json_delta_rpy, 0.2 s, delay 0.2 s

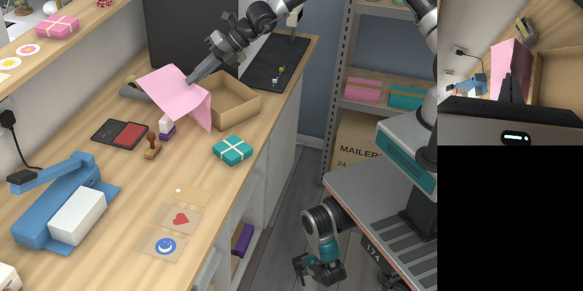R 482 533 1009, 18 73 -66, 17 -68 -71, 2. Camera -665 906 1772, 71 -28 -65, -39 -92 -2

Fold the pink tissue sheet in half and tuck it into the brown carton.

{"arm": {"position": {"x": 0.9, "y": -18.2, "z": -6.0}, "grip": 0.03}}
